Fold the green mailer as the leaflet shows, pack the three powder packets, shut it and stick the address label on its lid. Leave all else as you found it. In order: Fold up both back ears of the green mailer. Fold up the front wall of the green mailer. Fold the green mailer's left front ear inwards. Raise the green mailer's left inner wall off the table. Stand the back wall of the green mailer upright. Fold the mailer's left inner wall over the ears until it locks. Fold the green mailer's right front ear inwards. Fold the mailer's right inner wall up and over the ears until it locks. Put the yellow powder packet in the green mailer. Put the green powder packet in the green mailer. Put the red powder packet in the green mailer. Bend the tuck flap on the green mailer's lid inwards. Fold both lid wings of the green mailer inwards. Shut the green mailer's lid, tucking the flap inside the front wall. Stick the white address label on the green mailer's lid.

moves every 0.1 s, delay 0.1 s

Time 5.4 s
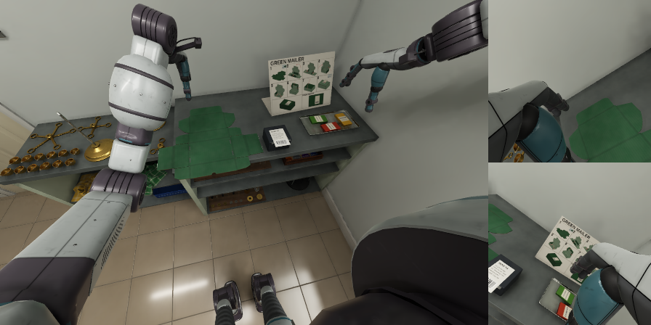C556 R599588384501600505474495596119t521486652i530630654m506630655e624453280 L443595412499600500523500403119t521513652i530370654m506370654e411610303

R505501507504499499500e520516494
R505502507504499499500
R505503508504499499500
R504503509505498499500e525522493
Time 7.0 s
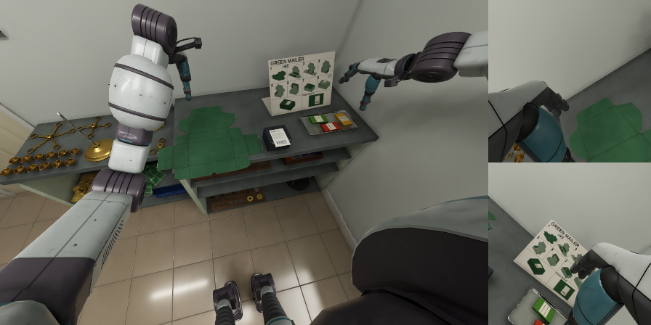C556 R607596400505596526468477592119t521486652i530630654m506630655e661500271 L443595412499600500523500403119t521513652i530370654m506370654e411610303

R503517511e512549502
R501520510e510550502
R498521511500501501500e507547503
R495521512e504548505
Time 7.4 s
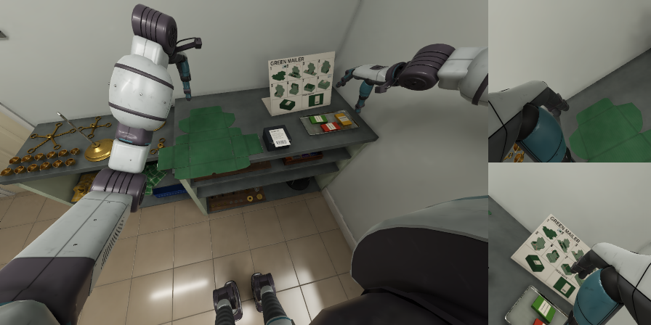C556 R609604405506596527470476592119t521486652i530630654m506630655e667521272 L443596412499600500523500403119t521513652i530370654m506370654e411610303

R492523511499500501500e501549509
R487522512499499501500
R484523511498498501500
R480524511498497501500
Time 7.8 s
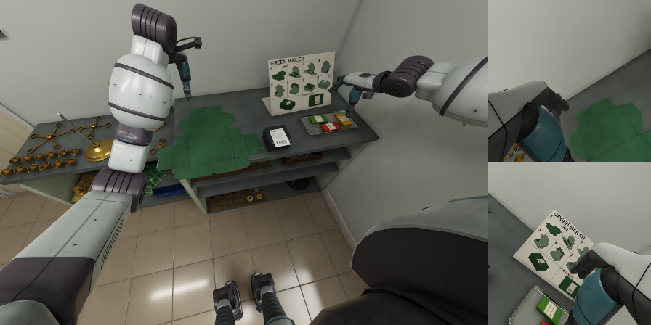C556 R605613410504597526470476593119t521486652i530630654m506630655e667542275 L443595412499600500523500403119t521513652i530370654m506370654e411610303

R477521512498497501500e490544514
R473521511498497501500e487541517
R470519511498496501500
R467519510497495501500
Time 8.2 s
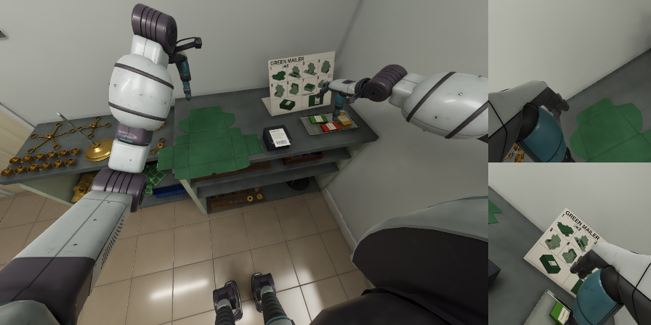C556 R595623415501597522467479592119t521486652i530630654m506630655e663561281 L443595412499600500523500403119t521513652i530370654m506370654e411610303

R464516510497494501500
R462515510498494501500
R460514510498494501500e476535520
R458512509498493501500e474534520
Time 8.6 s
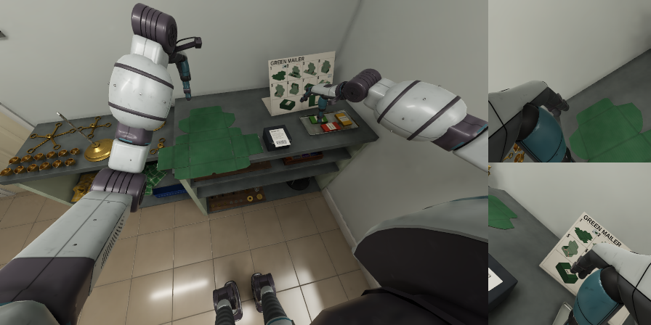C556 R580630419498598518459483590119t521486652i530630654m506630655e654577290 L443595412499600500523500403119t521513652i530370654m506370654e411610303

R456509507498492501500e473530521
R455507507498492501500e472527521
R454506506498492501500e471524521
R455503505499492501500e471521520
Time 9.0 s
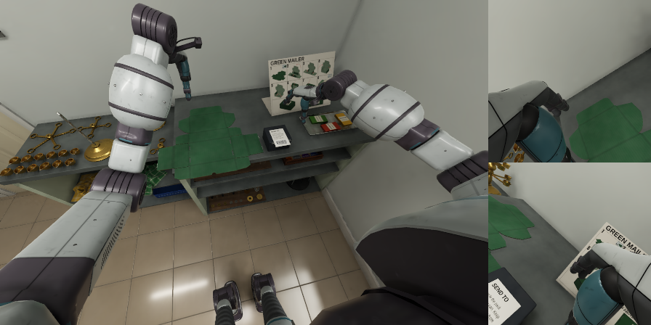C556 R561635422494599514449485585119t521486652i530630654m506630655e643591299 L443595412499600500523500403119t521513652i530370654m506370654e411610303

R456501504499492501500e472519519
R456501502499491501500e471518519
R457499502499491500500e471515519
R457497502499492500500e472512518
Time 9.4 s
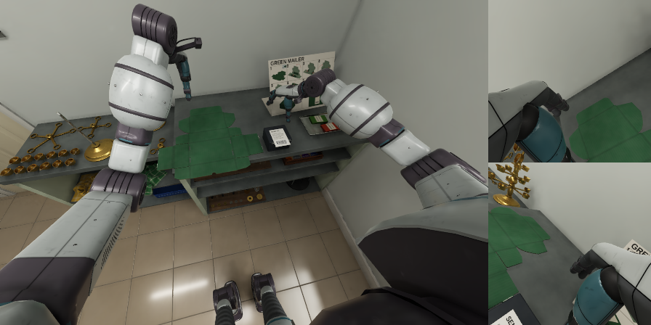C556 R542636424492599511439486578119t521486652i530630654m506630655e630599308 L443595412499600500523500403119t521513652i530370654m506370654e411610303

R459496501500492501500e473511516
R461496500500492501500e474510514
R464495499500493500500e475508514
R466494498500493500500e476507513
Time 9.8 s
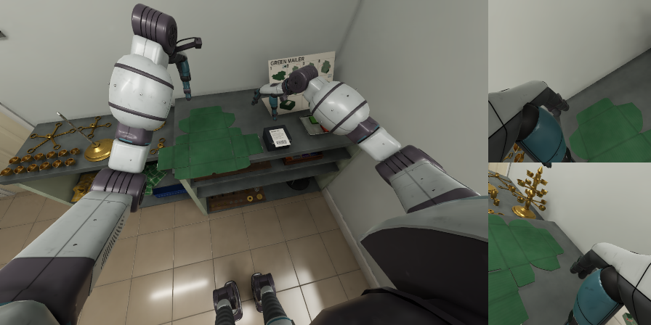C556 R524634425490599509430486570119t521486652i530630654m506630655e618604316 L443595412499600500523500403119t521513652i530370654m506370654e411610303

R468495498500493500500e478506512
R471494498500493500500e479504511
R474494498500494500500e481503509
R477495498500495501500e484503508
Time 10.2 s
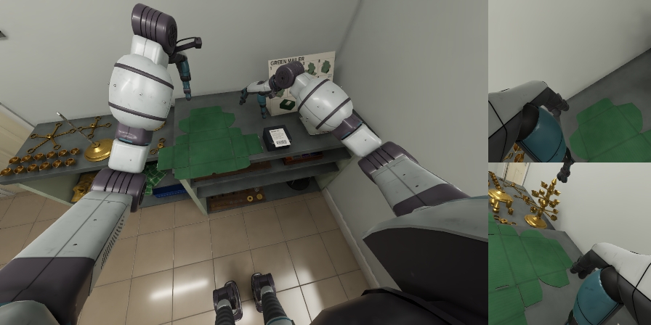C556 R510632424490599508423487562119t521486652i530630654m506630655e608607321 L443595412499600500523500403119t521513652i530370654m506370654e411610303

R479496498500496501500e486502507
R483496498500496500500e488502506 L500500500
R485494499501497500500e489501505
R489498498500498500500
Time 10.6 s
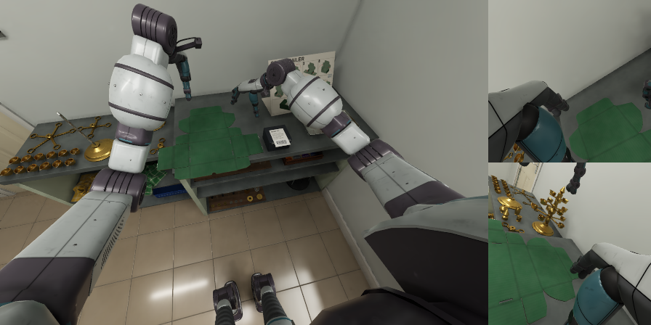C556 R500629423489599508419486557119t521486652i530630654m506630655e602607324 L443595412499600500523500403119t521513652i530370654m506370654e411610303

R492498499500498500500
R495498499
hold
hold
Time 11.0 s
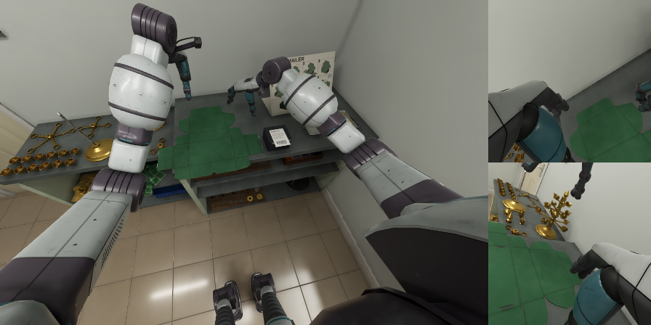C556 R497629423489599507417486554119t521486652i530630654m506630655e599608326 L443595412499600500523500403119t521513652i530370654m506370654e411610303

hold
Li499500500m500503500
Li497500500m500524497
Li494500500m501558479
Li493500499m502567450
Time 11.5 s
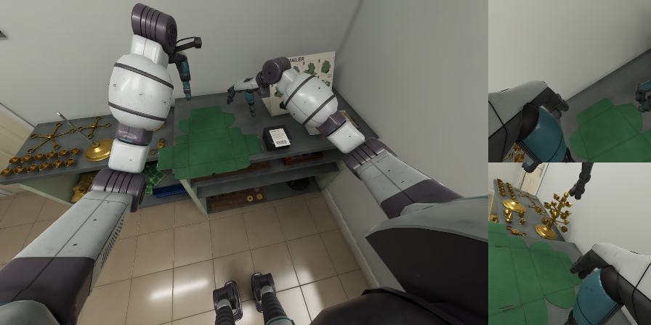C556 R497629423489599507417486555119t521486652i530630654m506630655e599608326 L443595412499600500523500403115t521514652i528371653m506386653e411610303

Lm502547445
Lm502518462
hold
Lm500501495
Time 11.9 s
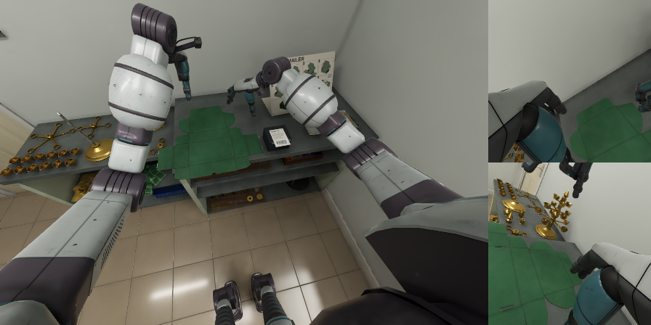C556 R497629423489599507417486555119t521486652i530630654m506630655e599608326 L443595412499600500523500403084t521514652i522374654m508445596e411610303

Lm500500498
Ri499500500m500497500
Ri497500500m500476497
Ri494500500m501442479
Ri493500499m502432450
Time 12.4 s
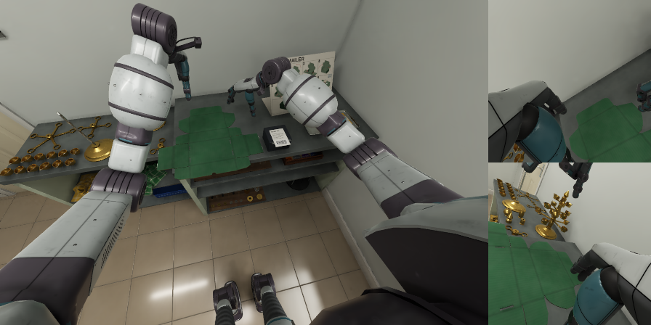C556 R497629423489599507417486555115t521486652i528629653m506614653e599608326 L443595412499600500523500403083t521514652i522374654m508446593e411610303

Rm502453445
Rm502482462
hold
Rm500500495
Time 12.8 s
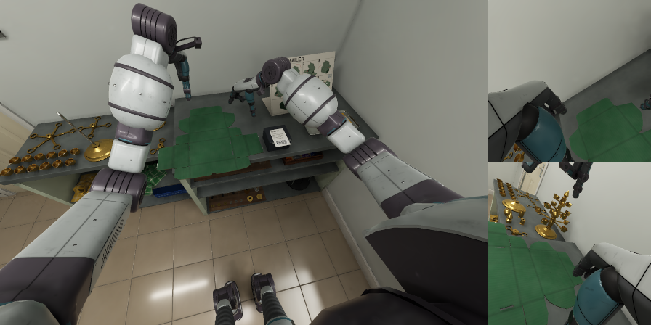C556 R497629423489599507417486555083t521486652i522626654m508555596e599608326 L443595412499600500523500403083t521514652i522374654m508446593e411610303

Ri499499500m500500498 Lt500499500i499501500
R500502501t500504501i499496500 L497503500500501500500t500496501i499505500e492499497
R499505502t500507501i500493500 L494508499501504500500t500493501i500507500e485501492
R498508502t500510501i500493499 L489514499502506499500t500491501i500507499
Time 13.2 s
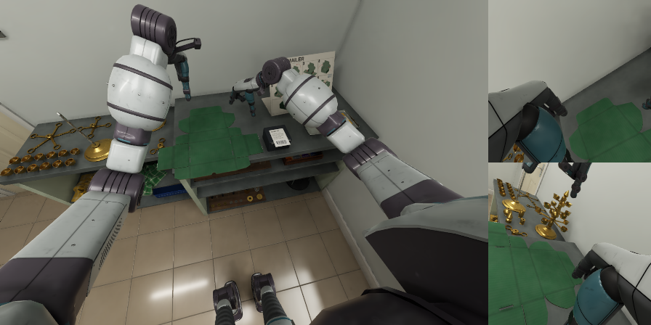C556 R496629423488599508417486555078t522489652i521619656m508554593e599608326 L442596412499600500521500402078t522511652i521381656m508446593e410609302

R498510502t500510501i500493499 L486518498502508499500t500490501i500506499
R499511502t500510500i500493499 L485519497501509499500t500490500i500507499
R499511503t500511500i500492500 L485518497502510500500t500489500i500508500
R499512503t500511500i500490496 L484519498502510500500t500489500i500510496
